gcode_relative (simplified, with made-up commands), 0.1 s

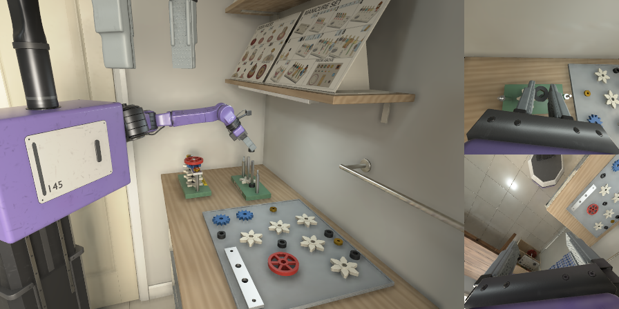R 508 -166 581, 0 0 -100, 0 100 0, 94. L 307 755 218, 57 31 -76, 48 -88 1, 28. Base. Camera 702 -416 572, -37 88 -30, 92 39 1

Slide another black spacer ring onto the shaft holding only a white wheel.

T2 G91 G1 X-4.1 Y4.8 Z-6.3 A0.0 B0.0 C0.0 S0.0
